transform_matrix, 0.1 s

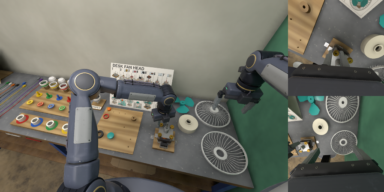R 465 -281 284, 0 0 -100, -1 -100 0, 110. L 441 -5 113, 0 0 -100, 44 -90 0, 24. Base. Camera 53 15 712, 69 14 -71, 19 -98 0
right matrix: 1.000 -0.009 0.000 0.465 -0.009 -1.000 0.000 -0.281 0.000 0.000 -1.000 0.284; gripper: 0.110
left matrix: 0.896 0.443 -0.004 0.441 0.443 -0.896 0.002 -0.005 -0.003 -0.004 -1.000 0.113; gripper: 0.024
base: 0.000 0.000 0.000

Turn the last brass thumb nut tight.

right matrix: 1.000 -0.009 0.001 0.465 -0.009 -1.000 0.000 -0.281 0.001 0.000 -1.000 0.284
left matrix: 0.583 0.812 -0.006 0.441 0.812 -0.583 0.000 -0.004 -0.003 -0.005 -1.000 0.113
